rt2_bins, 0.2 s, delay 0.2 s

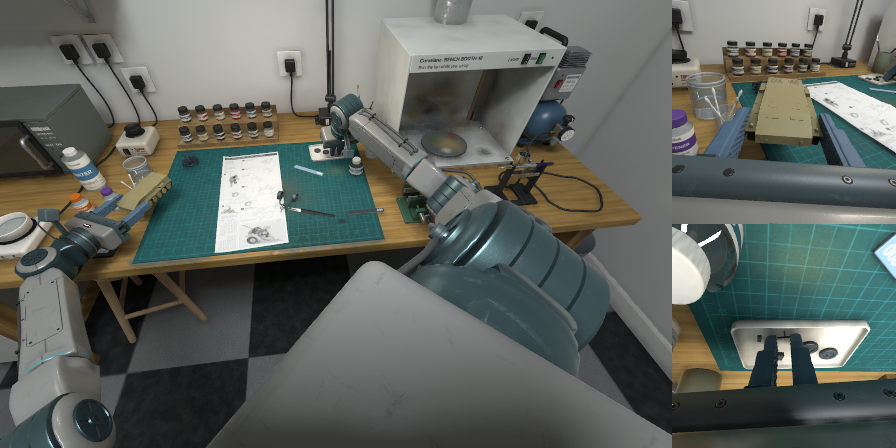R 601 -705 24, 39 -26 -88, 56 83 0, 12. L 806 -163 82, 34 -94 -7, -94 -34 0, 68. Camera 103 -65 582, 41 -52 -75, -79 -61 0

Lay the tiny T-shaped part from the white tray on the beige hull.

0 128 128 128 128 128 128 254 128 128 128 128 128 128 110
